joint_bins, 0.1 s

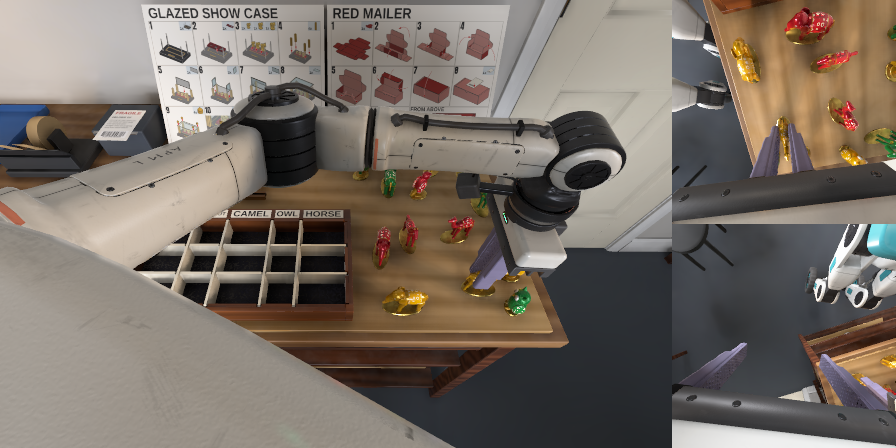R joints 99 83 -75 121 -76 110 -139, 332 -378 245, 0 0 -100, 0 100 0, 128. L joints 76 -1 -83 71 74 -92 5, 466 -63 56, 1 0 -100, 91 40 1, 16. Torso joints 339. Base. Head 27 53. Camera 136 34 520, 54 28 -80, 46 -89 0

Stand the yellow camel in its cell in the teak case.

128 128 128 128 128 128 128 255 129 128 128 128 128 127 128 1 128 128 128 128 128 128
